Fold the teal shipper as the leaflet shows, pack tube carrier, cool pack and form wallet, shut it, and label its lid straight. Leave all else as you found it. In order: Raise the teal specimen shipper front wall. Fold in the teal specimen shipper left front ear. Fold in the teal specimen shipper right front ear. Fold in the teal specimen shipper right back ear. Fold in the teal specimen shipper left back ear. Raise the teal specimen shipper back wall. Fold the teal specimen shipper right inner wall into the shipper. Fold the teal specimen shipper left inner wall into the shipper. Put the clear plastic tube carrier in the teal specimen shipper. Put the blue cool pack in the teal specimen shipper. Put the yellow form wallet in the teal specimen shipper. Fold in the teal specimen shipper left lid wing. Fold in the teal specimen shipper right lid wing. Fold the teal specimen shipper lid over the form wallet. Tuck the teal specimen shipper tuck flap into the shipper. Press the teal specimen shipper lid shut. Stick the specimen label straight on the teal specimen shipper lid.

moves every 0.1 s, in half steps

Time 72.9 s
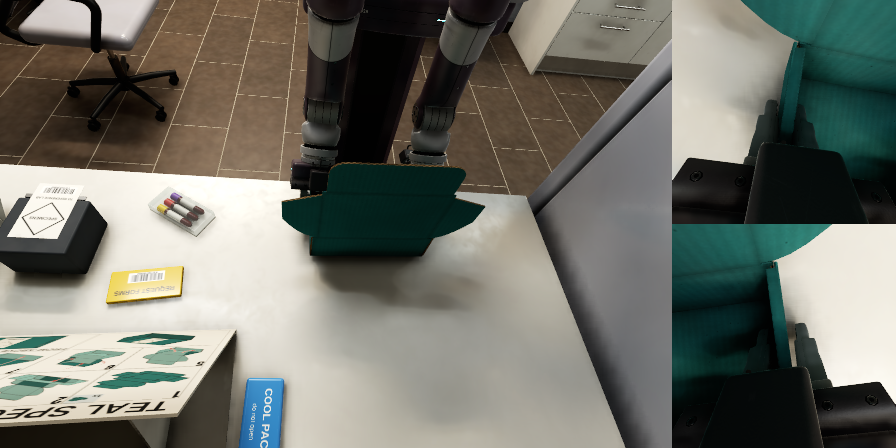C555 R506649347497580440401491493024e507534380 L560650349505581442400502495016e559533387

L502526496
L502532496
hold
L504532496488500495509
hold
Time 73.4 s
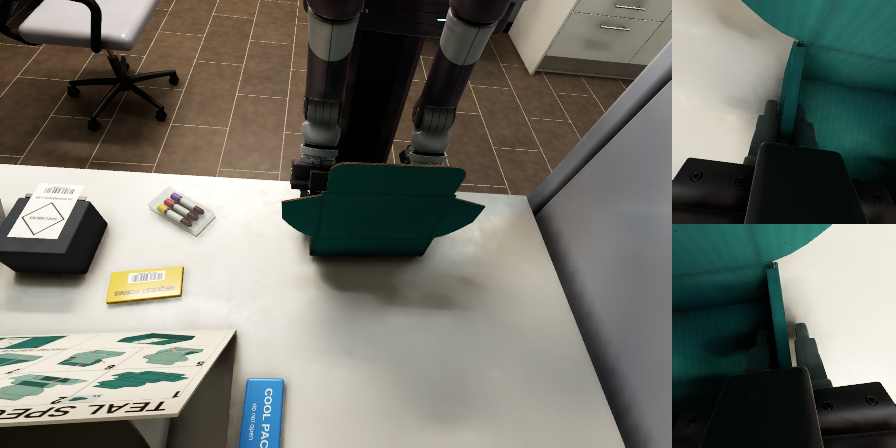C555 R506649347497580440401491493024e507534380 L560650350504582442400502495016e560534387

hold
L505530494
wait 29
L505530494488498497500
hold
hold
hold
L507526495
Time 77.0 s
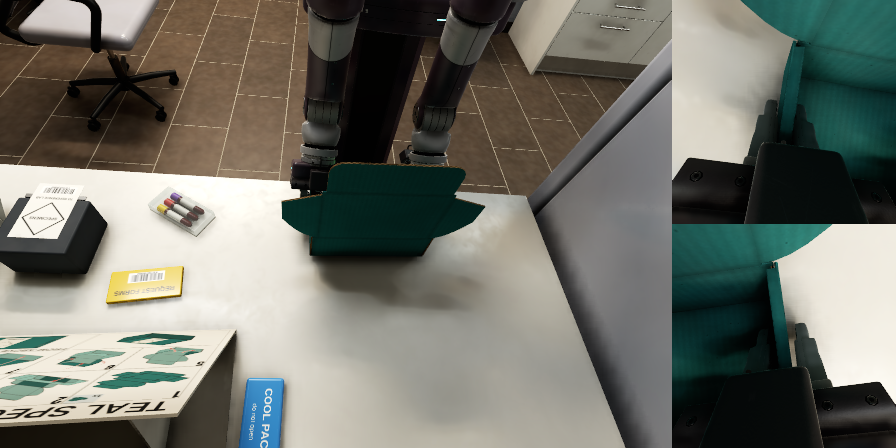C555 R506649347497580440401491493024e507534380 L560650350504582442400502496016e560534386

L509524495
L509532495
L509540495
L509542495
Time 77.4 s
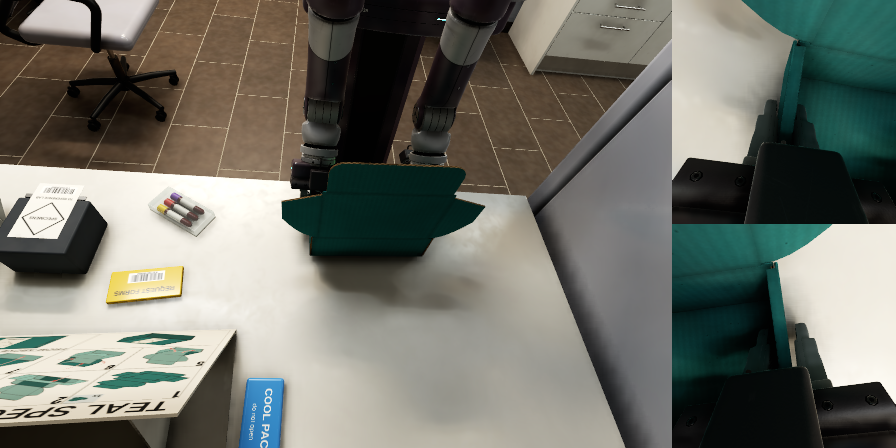C555 R506649347497580439401491493024e507534380 L560650350504582443400502495017e560534386

R500502496500500500500 L500502496500500500500
L500502496500500500500
hold
hold
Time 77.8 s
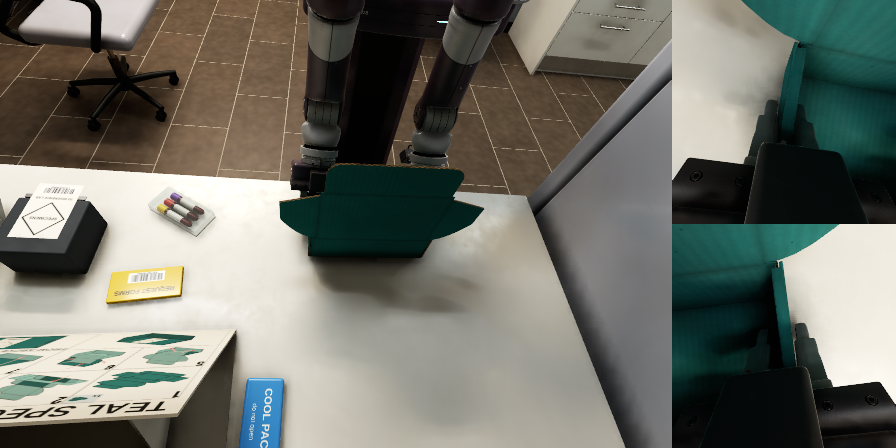C555 R506649346497580441401491493025e507533381 L560650349503583444400501496016e560532387

hold
L506506503496500498508
L506500501491500493500
L508494499483500488500
L506496499
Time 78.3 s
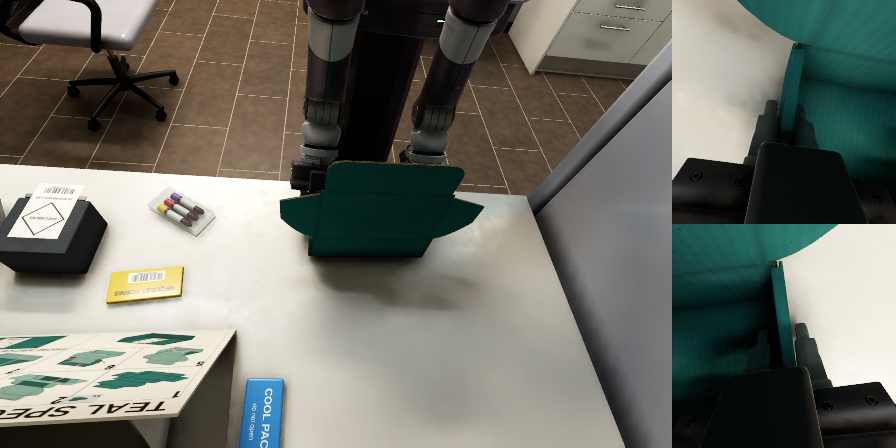C555 R506649346497580440401491493025e507533381 L560649349505581442400503496016e559533387

L504500498493500493500
hold
hold
hold
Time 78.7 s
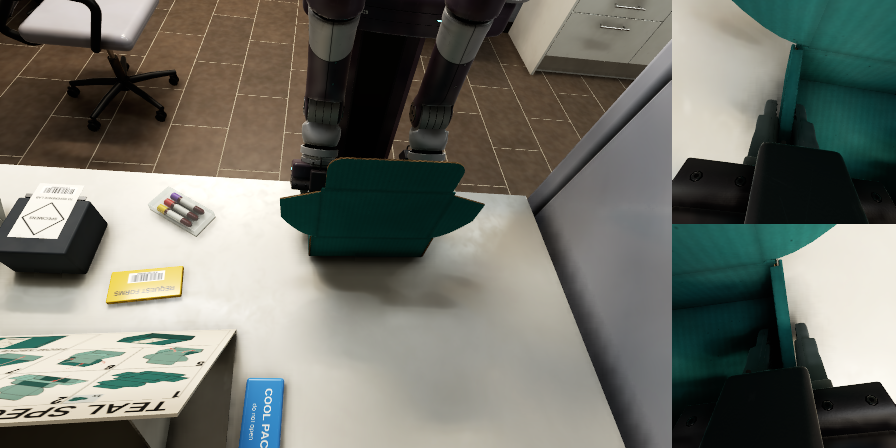C555 R506649346497580440401491493025e507533381 L560648349506579439400505496016e558533388

L504510498
L504520498
L504524500
L506528503
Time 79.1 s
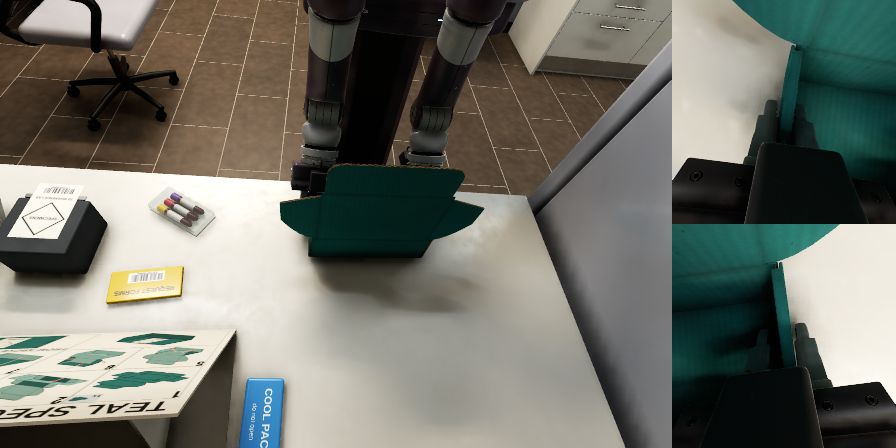C555 R506649346497580440401491493025e507533380 L560649348506580440400505497016e559534387

L506534503
L506538501492498495508
hold
L506536501
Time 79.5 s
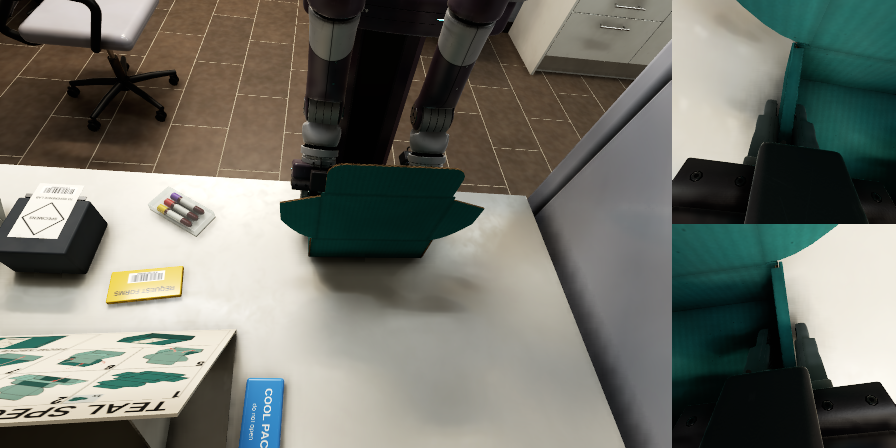C555 R506649346497580440401491493025e507533380 L560650348505581441400504497016e559534387

hold
hold
hold
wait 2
L506530499488500495510
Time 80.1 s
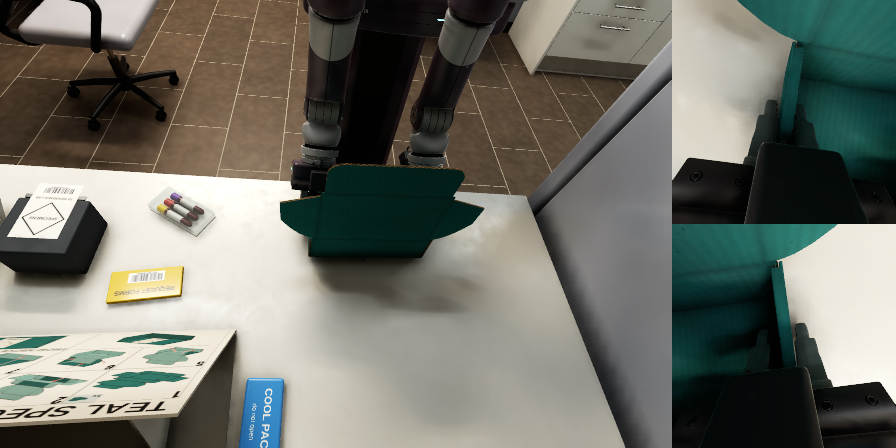C555 R506649346497580440401491493025e507533380 L560650348505581442400504497016e559534387

L506528499
L506526499486498495500
L504526498
L502528498
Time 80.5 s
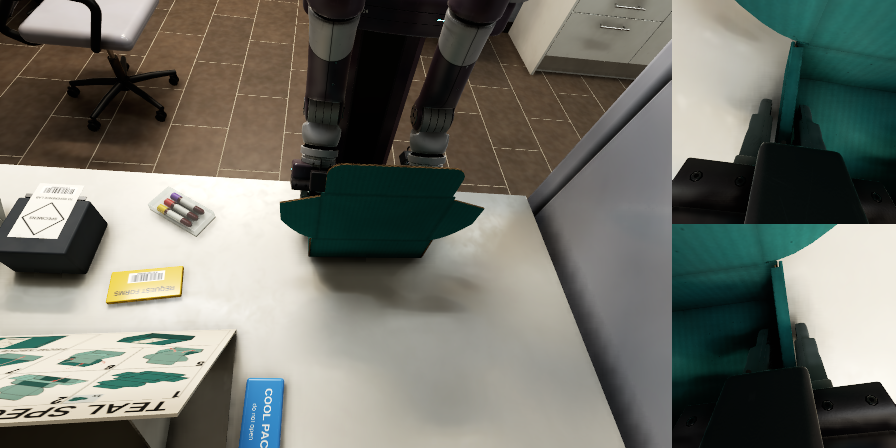C555 R506649346497580440401491493025e507533380 L560650348505581442400505497026e559534387

hold
L498532500
L498534500
L498534498
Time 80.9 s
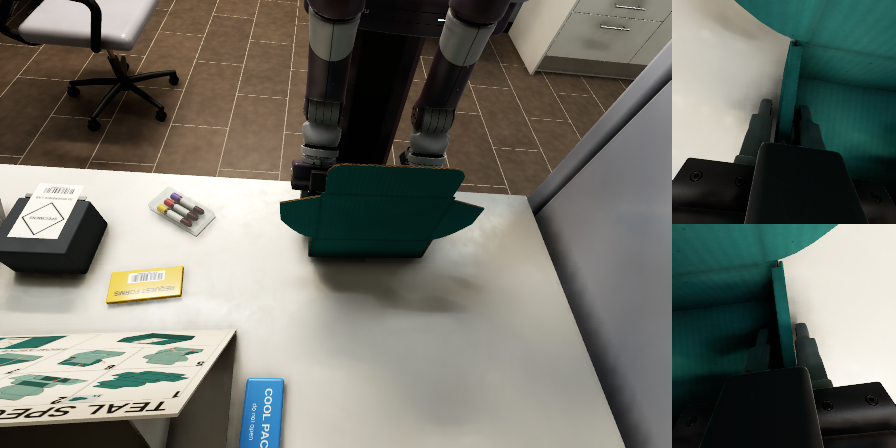C555 R506649346497580440401491493025e507533380 L560650349504581442400504498026e559534387

hold
hold
L502514498486496499496
L504500498486496503500
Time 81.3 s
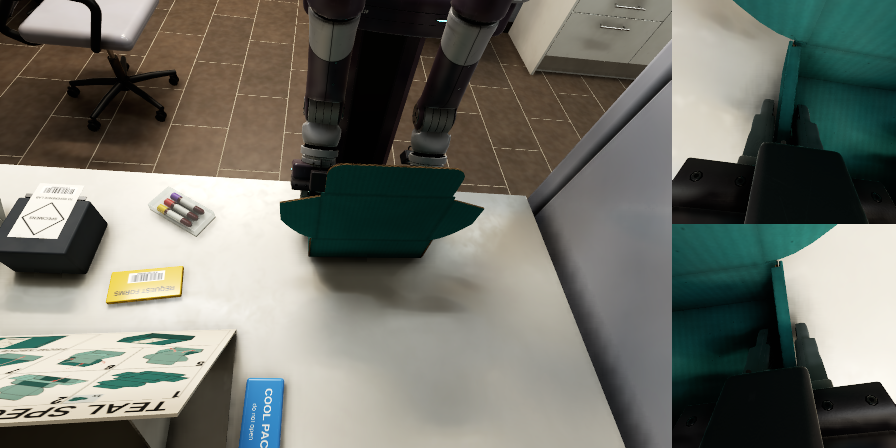C555 R506649346497580440401491493025e507533380 L559650349503582442400502498022e560533387

L504498498
L504502498488496499500
L504510500
L504516500
